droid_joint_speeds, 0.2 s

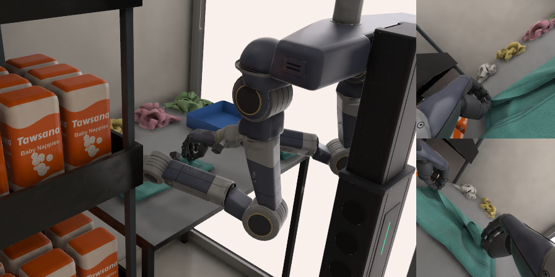R joints -14 3 -33 97 -39 -51 47, 460 55 844, 41 9 -91, 88 21 42, 0, tips 15 46 121, 22 58 125, 4 53 123, -12 51 122, -27 53 110. L joints 5 -5 16 100 33 -36 -36, 515 290 832, 47 0 -88, -88 0 -47, 0, tips 17 -45 122, 21 -58 125, 4 -55 124, -12 -51 122, -28 -53 109. Torso joints 593. Base. Camera -494 977 1560, 62 -65 -44, -70 -71 6

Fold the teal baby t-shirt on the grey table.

[0.00, -0.04, 0.00, 0.01, -0.03, 0.02, 0.01, 1.00, 0.000, 0.000, 0.000, 0.000, 0.000, 0.000, 0.000, 0.000, 0.000, 0.000, 0.000, 0.000, 0.000, 0.000, 0.000, 0.00, -0.03, 0.00, 0.02, 0.02, 0.01, -0.01, 1.00, 0.000, 0.000, 0.000, 0.000, 0.000, 0.000, 0.000, 0.000, 0.000, 0.000, 0.000, 0.000, 0.000, 0.000, 0.000, 0.000, 0.000, 0.000, 0.00]
